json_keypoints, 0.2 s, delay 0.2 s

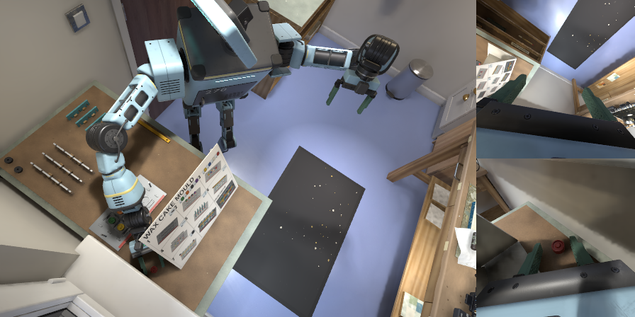R 696 -462 875, 86 4 -50, 7 -100 4, 54. L 403 325 1279, 29 -17 -94, 51 86 0, 110. Base. Camera 746 -341 1974, -32 28 -90, 32 93 18
{"right": {"points": [592.2, -466.3, 935.6, 693.4, -424.7, 873.8, 698.4, -498.5, 876.8]}, "left": {"points": [367.7, 344.8, 1392.2, 435.5, 380.8, 1279.4, 369.5, 268.8, 1278.9]}, "base": [0.0, 0.0, 0.000]}

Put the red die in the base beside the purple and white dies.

{"right": {"points": [594.1, -464.4, 935.6, 695.4, -423.2, 873.9, 700.3, -497.0, 877.1]}, "left": {"points": [367.6, 344.8, 1392.2, 435.4, 380.8, 1279.3, 369.4, 268.8, 1278.9]}, "base": [-0.1, 0.0, 0.000]}
